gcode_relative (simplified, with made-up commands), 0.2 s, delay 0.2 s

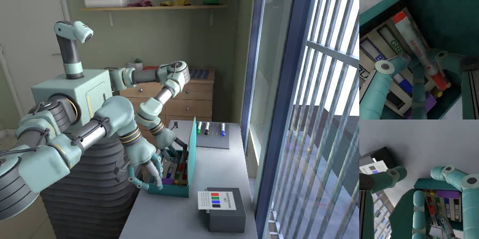R 408 -302 159, 34 0 -94, -66 71 -24, 39, tips 0 -28 146, 24 14 146, -24 14 146. L 444 -42 59, 53 0 -85, 85 -1 53, 10, tips 0 23 147, 6 -4 147, -6 -4 146. Base. Camera 573 -820 626, -14 89 -44, 99 15 -2

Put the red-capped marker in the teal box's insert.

T1 G91 G1 X0.0 Y0.0 Z0.0 A0.0 B0.0 C0.0 S39.6
T2 G91 G1 X0.8 Y-0.3 Z-0.3 A0.0 B0.0 C0.0 S0.0
